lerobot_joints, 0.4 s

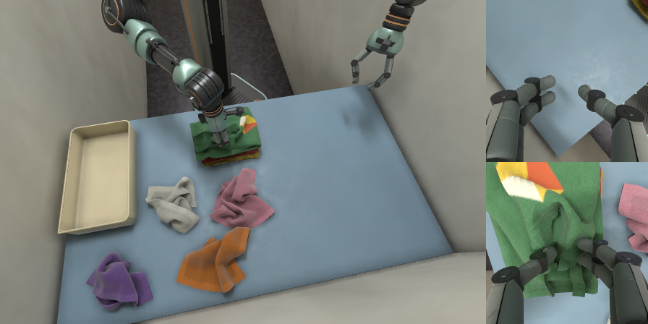R joints 0 40 89 45 -87 37, 433 -445 96, 6 9 -99, 80 -60 -1, 26, tips 0 -22 146, 12 21 147, -12 21 146. L joints 56 -18 31 12 -74 21, 678 -54 207, 14 -42 -90, -98 -17 -8, 29, tips 0 23 145, 12 -22 147, -12 -22 147. Torso joints 810. Base. Camera 743 -688 760, -27 30 -92, 74 67 0
{"right_j1.pos": 0.4, "right_j2.pos": 39.9, "right_j3.pos": 89.4, "right_j4.pos": 45.1, "right_j5.pos": -86.6, "right_j6.pos": 36.5, "right_grip.pos": 21, "right_thumb_x.pos": 0.0, "right_thumb_y.pos": -22.3, "right_thumb_z.pos": 145.9, "right_index_x.pos": 11.5, "right_index_y.pos": 21.3, "right_index_z.pos": 146.8, "right_middle_x.pos": -11.5, "right_middle_y.pos": 21.2, "right_middle_z.pos": 146.4, "left_j1.pos": 56.1, "left_j2.pos": -18.5, "left_j3.pos": 31.3, "left_j4.pos": 12.1, "left_j5.pos": -74.1, "left_j6.pos": 21.3, "left_grip.pos": 23, "left_thumb_x.pos": 0.0, "left_thumb_y.pos": 23.2, "left_thumb_z.pos": 145.4, "left_index_x.pos": 11.5, "left_index_y.pos": -22.5, "left_index_z.pos": 146.7, "left_middle_x.pos": -11.5, "left_middle_y.pos": -22.4, "left_middle_z.pos": 146.7, "t1.pos": 810.5, "forward.pos": 0.0, "left.pos": 0.0, "turn_left.pos": 0.0}

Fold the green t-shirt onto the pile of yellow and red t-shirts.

{"right_j1.pos": 0.8, "right_j2.pos": 38.3, "right_j3.pos": 86.3, "right_j4.pos": 43.5, "right_j5.pos": -84.7, "right_j6.pos": 34.4, "right_grip.pos": 21, "right_thumb_x.pos": 0.0, "right_thumb_y.pos": -22.7, "right_thumb_z.pos": 145.5, "right_index_x.pos": 11.5, "right_index_y.pos": 21.5, "right_index_z.pos": 146.9, "right_middle_x.pos": -11.5, "right_middle_y.pos": 21.8, "right_middle_z.pos": 146.6, "left_j1.pos": 56.1, "left_j2.pos": -18.5, "left_j3.pos": 31.3, "left_j4.pos": 12.1, "left_j5.pos": -74.2, "left_j6.pos": 21.3, "left_grip.pos": 22, "left_thumb_x.pos": 0.0, "left_thumb_y.pos": 23.1, "left_thumb_z.pos": 145.4, "left_index_x.pos": 11.5, "left_index_y.pos": -22.6, "left_index_z.pos": 146.6, "left_middle_x.pos": -11.5, "left_middle_y.pos": -22.7, "left_middle_z.pos": 147.0, "t1.pos": 810.5, "forward.pos": 0.0, "left.pos": 0.0, "turn_left.pos": 0.0}
